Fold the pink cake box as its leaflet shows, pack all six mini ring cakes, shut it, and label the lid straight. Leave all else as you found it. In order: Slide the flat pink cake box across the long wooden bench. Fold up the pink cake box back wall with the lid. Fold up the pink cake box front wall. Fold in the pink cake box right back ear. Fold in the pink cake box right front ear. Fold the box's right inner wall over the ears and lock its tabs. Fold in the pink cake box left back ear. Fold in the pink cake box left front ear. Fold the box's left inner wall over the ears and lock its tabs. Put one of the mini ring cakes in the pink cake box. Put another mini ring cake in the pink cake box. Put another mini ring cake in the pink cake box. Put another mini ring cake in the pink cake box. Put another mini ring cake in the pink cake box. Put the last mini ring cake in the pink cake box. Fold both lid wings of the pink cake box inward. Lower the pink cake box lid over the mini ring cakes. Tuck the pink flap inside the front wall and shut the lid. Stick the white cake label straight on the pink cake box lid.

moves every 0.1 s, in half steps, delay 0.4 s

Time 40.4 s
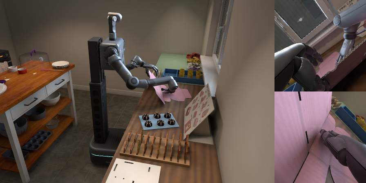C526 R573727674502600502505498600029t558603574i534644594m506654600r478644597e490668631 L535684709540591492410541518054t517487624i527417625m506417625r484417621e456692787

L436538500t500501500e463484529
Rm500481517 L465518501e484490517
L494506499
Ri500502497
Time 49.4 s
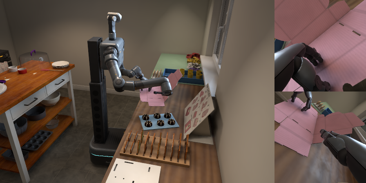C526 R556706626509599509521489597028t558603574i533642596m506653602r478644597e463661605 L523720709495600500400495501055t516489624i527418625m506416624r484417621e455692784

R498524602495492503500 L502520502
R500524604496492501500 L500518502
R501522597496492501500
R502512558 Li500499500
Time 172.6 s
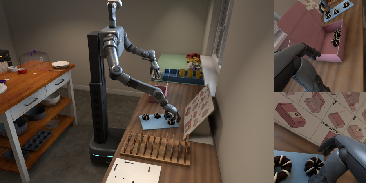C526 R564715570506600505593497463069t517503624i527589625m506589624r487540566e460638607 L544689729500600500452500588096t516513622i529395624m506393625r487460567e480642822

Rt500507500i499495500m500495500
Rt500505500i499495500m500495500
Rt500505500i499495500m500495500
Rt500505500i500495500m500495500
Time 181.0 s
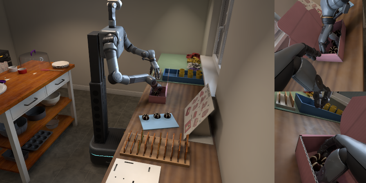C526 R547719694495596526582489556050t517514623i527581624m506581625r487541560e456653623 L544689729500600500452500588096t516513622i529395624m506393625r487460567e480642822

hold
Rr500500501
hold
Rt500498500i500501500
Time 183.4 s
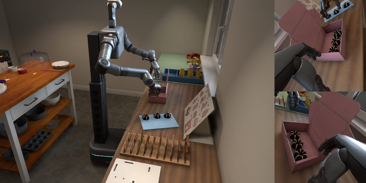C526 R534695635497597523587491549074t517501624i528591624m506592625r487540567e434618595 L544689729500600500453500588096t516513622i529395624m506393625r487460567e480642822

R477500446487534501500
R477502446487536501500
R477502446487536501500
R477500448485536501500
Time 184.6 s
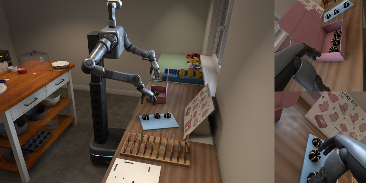C526 R520696595500600496596499474074t517501624i528591624m506592625r487540567e409626607 L544689729500600500453500588096t516513622i529395624m506393625r487460567e480642822

R494502480
hold
R500500500500500500500
hold
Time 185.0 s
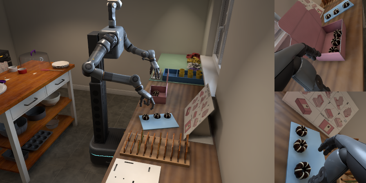C526 R516696585496599487587497450074t517501624i528591624m506592625r487540567e408634612 L544689729500600500453500588096t516513622i529395624m506393625r487460567e480642822

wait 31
R503536505
R504570509t500502500i500498500m500498500
R504574509t500503500i500497500r500500499
R503568507t500501500i500499500r500499500
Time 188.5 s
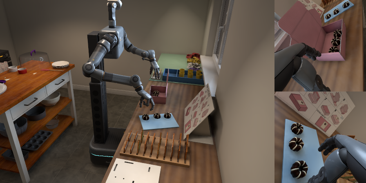C526 R516696584496599486586496449074t517501624i528591624m506592625r487540567e408634612 L544689729500600500453500588096t516513622i529395624m506393625r487460567e480642822

R501558504t500503500i500498500m500499500r500500499
R500548502t500501500i500501500r500500501
R500528500
R500508500t500499500i500501500
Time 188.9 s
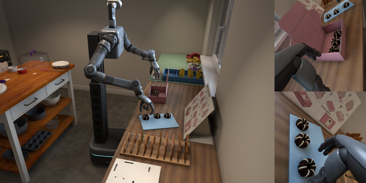C526 R517710586496599486586497449070t517503624i527589624m506591625r487540566e411642617 L544689729500600500452500588096t516513622i529395624m506393625r487460567e480642822

hold
Rt500502500i500496500m500497500
Rt500504500i499494500m500495500
Rm500495500
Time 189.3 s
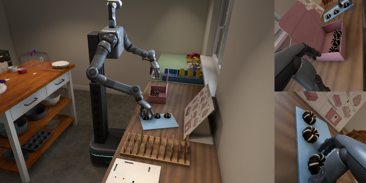C526 R517718586496599486586496450069t517504624i528590624m506590625r487540567e413645619 L544689729500600500453500588096t516513622i529395624m506393625r487460567e480642822

Rt500504500i499494500m500495500
Rt500504500i499495500m500495500
Rt500504500i499495500m500495500
Rt500504500i500495500m500495500
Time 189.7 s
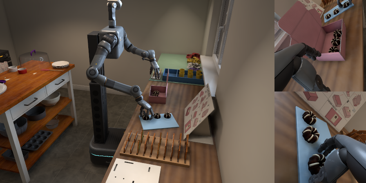C526 R517718586496599486586496450062t517507624i527585624m506586625r487540567e413645620 L544689729500600500453500588096t516513622i529395624m506393625r487460567e480642822

Rt500504500i500495500m500495500
Rt500499500i500500501m500495500
Ri500501500m500495500
Rt500502500i500499500m500499500
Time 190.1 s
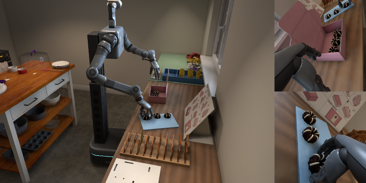C526 R517718586496599486586496449053t517510624i527580625m506580625r487540567e413645620 L544689729500600500453500588096t516513622i529395624m506393625r487460567e480642822

Rt500507499i500496499m500499499r500500498
Rt500508500r500500497
Rm500497499
R500496500i500497500r500500497
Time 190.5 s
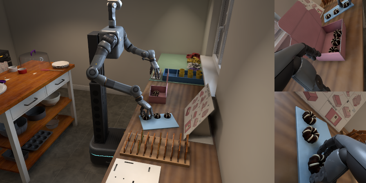C526 R517718586496599486586496449052t517509624i526579625m506576625r487540567e413645620 L544689729500600500453500588096t516513622i529395624m506393625r487460567e480642822

R500476500r500500497
R500454500r500500497e490478481
R500444500e489472477
R500450502i500497500r500501498
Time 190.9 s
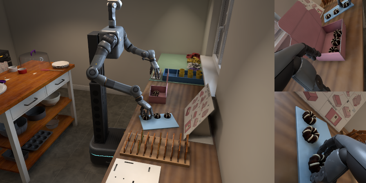C526 R517718586496599486586496449049t517512624i526578624m506577624r487540564e413644619 L544689729500600500453500588096t516513622i529395624m506393625r487460567e480642822

R500468500
hold
R500500500t501506500i500496500m500497500
hold
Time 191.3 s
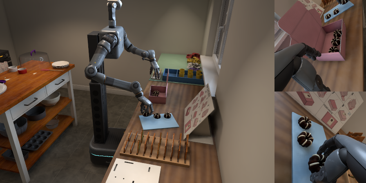C526 R517707586496599486586496449048t517512624i526577625m506576624r487541561e411640616 L544689729500600500453500588096t516513622i529395624m506393625r487460567e480642822

hold
hold
hold
hold
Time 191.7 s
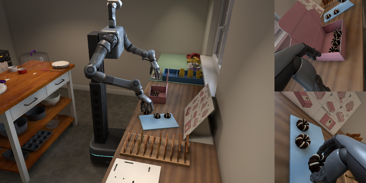C526 R517706586496599486586496450047t517512624i526577625m506576625r487541560e410639615 L544689729500600500453500588096t516513622i529395624m506393625r487460567e480642822

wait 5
R505468513498494500500
R512440531498484500500
R518454549496476499500
R522482560495470497500
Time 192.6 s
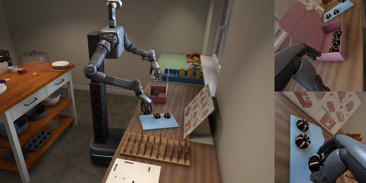C526 R517706586496599486586496449046t517513624i526576625m506575625r487541560e410639615 L544689729500600500453500588096t516513622i529395624m506393625r487460567e480642822

R525496565495466497500
R526500567495464497500t500506499i500496499m500496499r500500499
R525500565495464497500e511490486
R525498565495466497500e514490483
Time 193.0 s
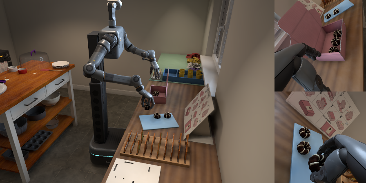C526 R520697594499599483592495462046t517513624i526576625m506575625r487541560e409635613 L544689729500600500453500588096t516513622i529395624m506393625r487460567e480642822

R525498565495466497500
R525498565495466497500
R523498564495466497500
R525500565495464497500
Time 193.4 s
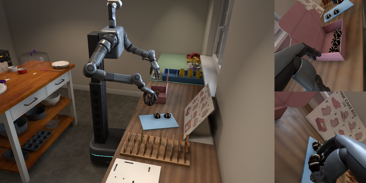C526 R525697608506598479599491488045t517513624i526575625m506574625r487541559e411634610 L544689729500600500453500588096t516513622i529395624m506393625r487460567e480642822

R525500565495466497500
R524500567495466497500
R524500569495466497500
R526498569495466497500
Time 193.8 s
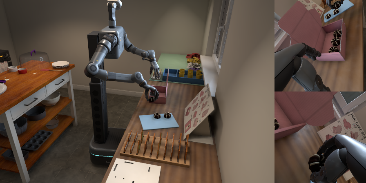C526 R531697623515596477598488515045t517513624i526575625m506574625r487541559e416633607 L544689729500600500452500588096t516513622i529395624m506393625r487460567e480642822

R527500573494466499500
R532504577496466499500
R545514573497470497500
R555526567498478498500
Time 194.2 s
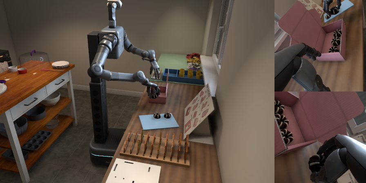C526 R536697638523595478591487540044t517513624i526575624m506574625r487541559e425634605 L544689729500600500452500588096t516513622i529395624m506393625r487460567e480642822

R554546551
R547564531500496500500
R528568512
R512564503
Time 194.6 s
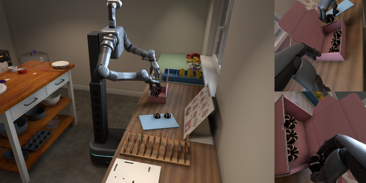C526 R545699654530593480579488561044t517513624i526575624m506574624r487541559e439639605 L544689729500600500452500588096t516513622i529395624m506393625r487460567e480642822

R502554498
R498538498
R498520498
hold
